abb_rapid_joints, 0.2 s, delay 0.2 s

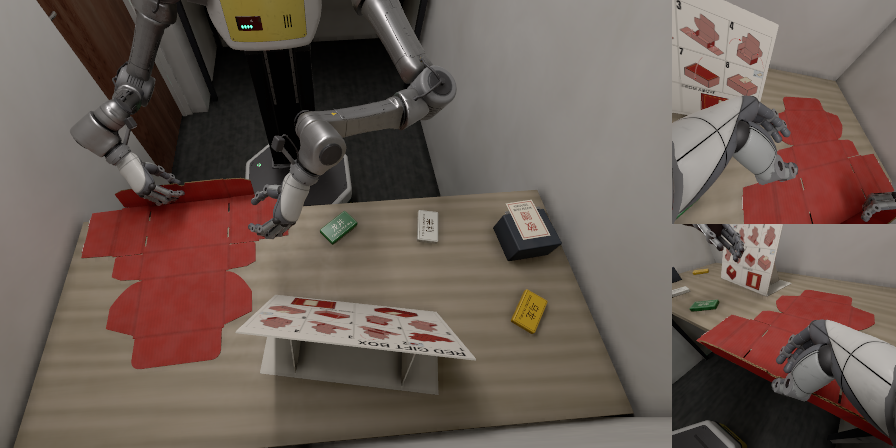R joints -2 35 6 126 65 -82 23, 471 -301 78, -20 53 -82, 97 22 -10, 21, tips 16 33 135, 25 74 135, 6 67 136, -12 68 131. L joints 55 38 -55 107 56 -55 98, 657 -44 203, -22 -76 -60, -94 1 34, 43, tips 14 -21 134, 25 -80 135, 6 -80 135, -11 -81 131. Torso joints 731. Base. Camera 1085 110 899, -48 4 -88, 9 100 -1
T_ROB_R: MoveAbsJ [-2.3,35.1,6.0,126.4,65.5,-82.3,23.3], vmax, fine, tool0;
T_ROB_R: g_MoveTo 21.2;
T_ROB_R: Set_thumb [15.6,32.7,134.8];
T_ROB_R: Set_index [25.4,73.5,135.5];
T_ROB_R: Set_middle [6.1,66.7,135.6];
T_ROB_R: Set_ring [-11.7,67.6,131.3];
T_ROB_L: MoveAbsJ [54.7,37.8,-54.9,106.8,55.7,-54.8,98.3], vmax, fine, tool0;
T_ROB_L: g_MoveTo 43.1;
T_ROB_L: Set_thumb [13.7,-21.0,134.2];
T_ROB_L: Set_index [25.0,-80.3,135.4];
T_ROB_L: Set_middle [6.1,-80.3,135.3];
T_ROB_L: Set_ring [-11.1,-81.3,131.4];
Set_torso [731.1];
Set_base [0.0,0.0,0.0];

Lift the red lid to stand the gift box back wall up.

T_ROB_R: MoveAbsJ [-2.8,35.0,6.2,126.1,65.0,-81.7,22.7], vmax, fine, tool0;
T_ROB_R: g_MoveTo 19.2;
T_ROB_R: Set_thumb [15.6,33.2,133.8];
T_ROB_R: Set_index [24.5,68.5,135.2];
T_ROB_R: Set_middle [6.1,68.7,135.6];
T_ROB_R: Set_ring [-11.7,69.6,131.3];
T_ROB_L: g_MoveTo 43.2;
T_ROB_L: Set_thumb [14.1,-20.7,134.2];
T_ROB_L: Set_ring [-11.1,-80.8,131.3];
Set_base [0.1,0.0,0.0];
